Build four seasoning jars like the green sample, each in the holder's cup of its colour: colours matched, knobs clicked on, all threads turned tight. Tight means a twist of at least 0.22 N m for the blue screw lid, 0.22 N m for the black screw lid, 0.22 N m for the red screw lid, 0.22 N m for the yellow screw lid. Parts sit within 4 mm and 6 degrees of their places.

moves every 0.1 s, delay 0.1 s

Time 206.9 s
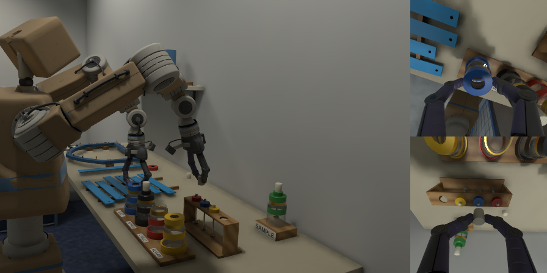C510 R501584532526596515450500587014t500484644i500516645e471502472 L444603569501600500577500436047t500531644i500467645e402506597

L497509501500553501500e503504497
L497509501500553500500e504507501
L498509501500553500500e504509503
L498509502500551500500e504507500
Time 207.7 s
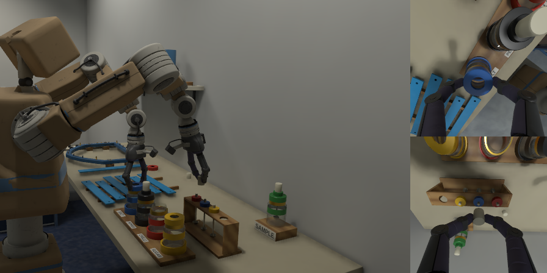C510 R501584532526596515450500587014t500484644i500516645e471502472 L444604569500600500456500410047t500531644i500468645e402505596

hold
L498509501501501501500
hold
hold
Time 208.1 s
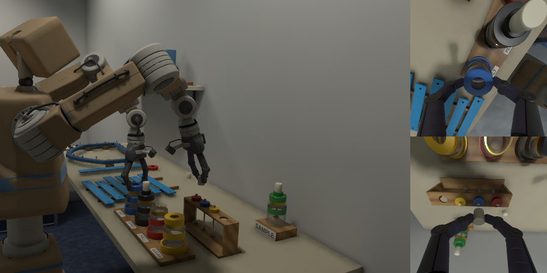C510 R501584532526596515450500587014t500484644i500516645e471502472 L444604569500600500450500414047t500531644i500468645e402505596

L497508501500519500500
L496508501500536500500
L496508501500533500500
L496508501500523500500
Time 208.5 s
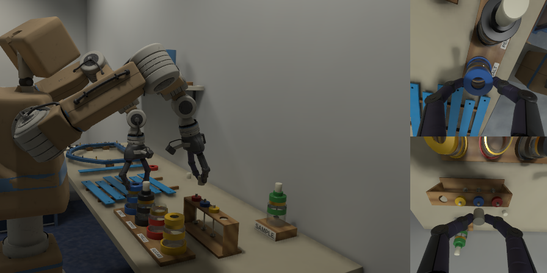C510 R501584533526596515450500587014t500484644i500516645e471502472 L444604569500600500435500424047t500531644i500468645e401504595

L497508501500514500500
L497508501501508501500
L497508501501504501500
hold
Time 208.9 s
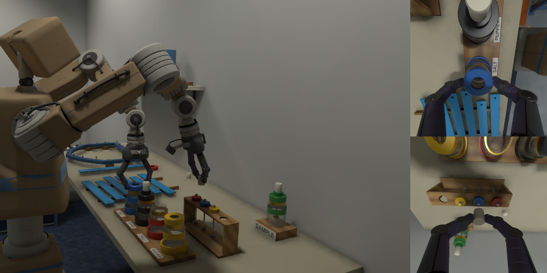C510 R501584532526596515450500587014t500484644i500516645e471502472 L444604569500600500415500447047t500531644i500468645e401503594

hold
L497502501t500465486i500550476
L497498501500499500500t500487497i500520496
L497497501500494500500t500501500i500500501
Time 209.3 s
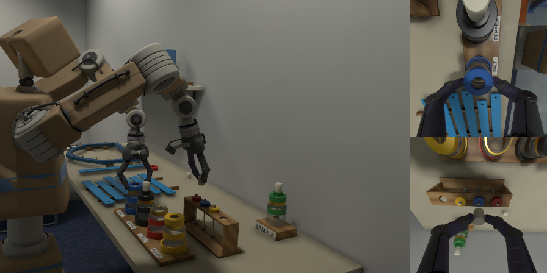C510 R501584532526596515450500587014t500484644i500516645e471502472 L443603569500600500414500449047t500531644i500468645e401502594

L497498501500485500500t500503500i500498500
L497498500500471500500t500504500i500496500
L498498500500459500500t500506501i500495500
L499499500500452500500t500506501i500495500
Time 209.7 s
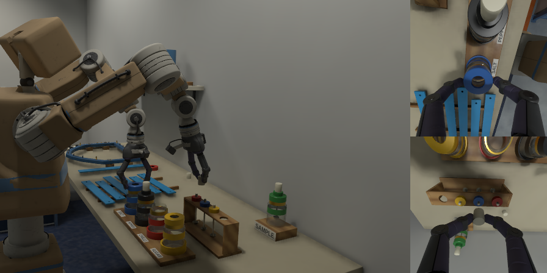C510 R501584533526596515450500587014t500484644i500516645e471502471 L443603569500600500423500436053t500535645i500465646e401503595

L499499501500451500500t500503501i500497500
L498499501500451500500
L498499500500455500500
L498499501500471499500
